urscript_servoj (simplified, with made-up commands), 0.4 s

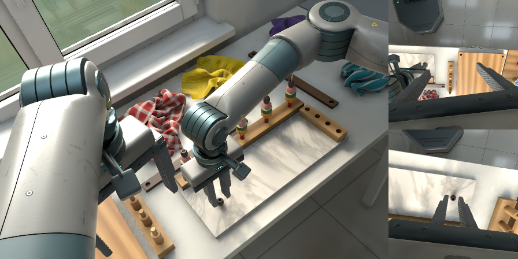R joints 96 -4 -94 85 -84 86 -81, 540 157 52, 0 0 -100, 19 98 0, 27. L joints -22 136 35 105 132 -83 36, 507 349 301, 0 0 -100, 0 100 0, 128. Torso joints 575. Camera 219 409 780, 54 -38 -76, -70 -69 -15
right: servoj([1.6757, -0.0628, -1.6421, 1.4851, -1.4616, 1.4990, -1.4132])
right: rq_move(201)
left: servoj([-0.3776, 2.3773, 0.6054, 1.8346, 2.3008, -1.4540, 0.6219])
left: rq_move(0)
set_torso([0.575])

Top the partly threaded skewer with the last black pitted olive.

right: servoj([1.6458, -0.0667, -1.6652, 1.4835, -1.4883, 1.4779, -1.4107])
right: rq_move(211)
